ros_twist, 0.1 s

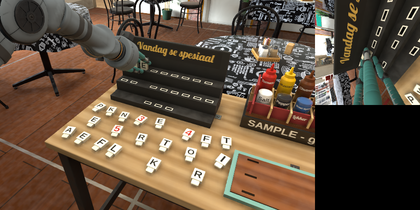R 849 144 133, 82 2 -57, -28 -86 -43, 35. Base. Camera 153 -252 511, 74 35 -58, 43 -90 1

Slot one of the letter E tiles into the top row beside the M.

twist: {linear: {x: 0.000, y: 0.000, z: 0.000}, angular: {x: 0.00, y: 0.00, z: 0.00}}
gripper: {position: 0.050}
cmd_vel: {linear: {x: 0.000, y: 0.000}, angular: {z: 0.00}}
